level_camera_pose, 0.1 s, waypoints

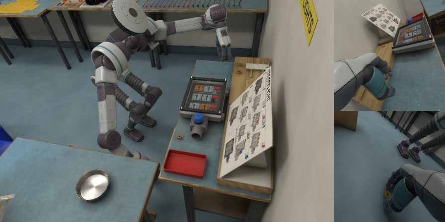R -340 1742 974, -1 100 0, -41 -1 91, 41, tips 21 27 153, 33 89 155, 9 89 154. L 241 859 1275, 0 100 0, -32 0 95, 35, tips 21 -31 153, 34 -86 155, 9 -86 154. Base. Camera 1769, -8 71 70, 99 12 0
R415936494499600500459499591041t500500500i500500500m500500500 L560715569500600500468500595035t500500500i500500500m500500500 B500500500

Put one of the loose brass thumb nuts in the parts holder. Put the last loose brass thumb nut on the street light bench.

R415939494500600500460500591041 L560715569501600500469500595035i499500500
